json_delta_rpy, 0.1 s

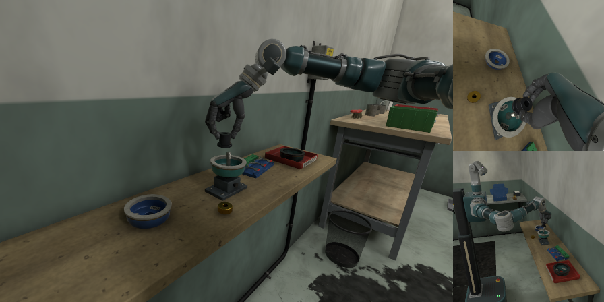R 570 -188 1018, -1 -1 -100, 69 72 -1, 23, tips 15 28 124, 23 67 125, 6 65 124, -10 43 56, -22 42 51. Base. Camera 166 260 1165, 63 -71 -31, -74 -67 5

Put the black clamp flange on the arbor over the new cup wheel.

{"arm": {"position": {"x": -0.5, "y": -2.7, "z": -4.8}, "rotation": {"roll": 0.1, "pitch": -0.1, "yaw": 0.6}, "grip": 0.09}}
